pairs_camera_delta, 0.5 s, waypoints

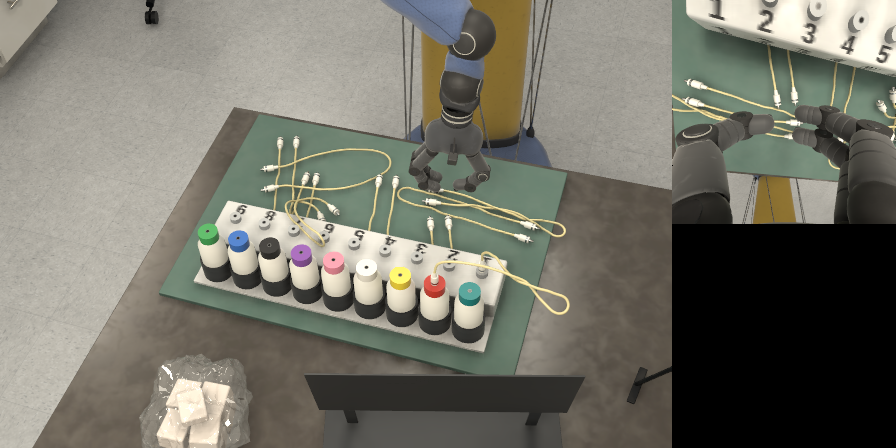R 225 -76 1896, -2 70 72, -98 -15 12, 22, tips 0 -23 158, 15 22 160, -15 22 160. Base. Camera 1548, -8 -64 -77

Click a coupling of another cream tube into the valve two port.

position x=+1 y=+22 z=+32 rotation rx=+4.3 ry=+0.7 rz=+0.5 grip=-1 thumb thumb_x=+0 thumb_y=-1 thumb_z=+0 index index_x=+0 index_y=+0 index_z=+0 middle middle_x=+0 middle_y=+0 middle_z=+0 | base forward=+0 left=+0 turn_left=+0.0
